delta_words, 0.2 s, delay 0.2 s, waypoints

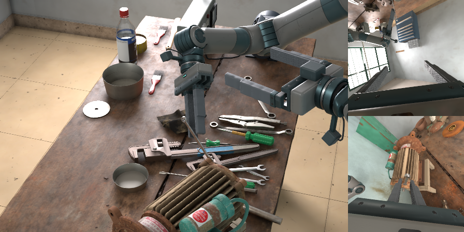R 38 958 1141, 4 55 -83, -48 74 47, 28. L 148 647 971, -68 13 72, -73 -1 -68, 128. Camera 1284, -1 62 78, 100 2 0

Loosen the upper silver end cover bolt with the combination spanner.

R left 4 up 1 near 1 tipnear 7 cw 12 tipleft 7 L away 1 tipaway 0
